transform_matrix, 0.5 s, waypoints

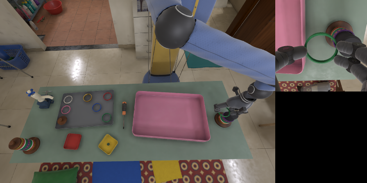R 744 208 167, 0 1 -100, 8 100 1, 52, tips 0 -38 164, 15 38 166, -15 37 166. Base. Camera 997 -295 914, -48 -3 -88, 1 100 -4
matrix: -0.997 0.083 0.001 0.744 0.083 0.996 0.009 0.208 0.000 0.009 -1.000 0.167; gripper: 0.052; thumb: 0.000 -0.038 0.164; index: 0.015 0.038 0.166; middle: -0.015 0.037 0.166
base: 0.000 0.000 0.000

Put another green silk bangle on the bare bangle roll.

matrix: -0.998 0.057 0.009 0.753 0.057 0.998 0.010 0.282 -0.008 0.011 -1.000 0.155; gripper: 0.037; thumb: 0.000 -0.032 0.162; index: 0.015 0.033 0.165; middle: -0.015 0.033 0.165
base: 0.000 0.000 -0.001
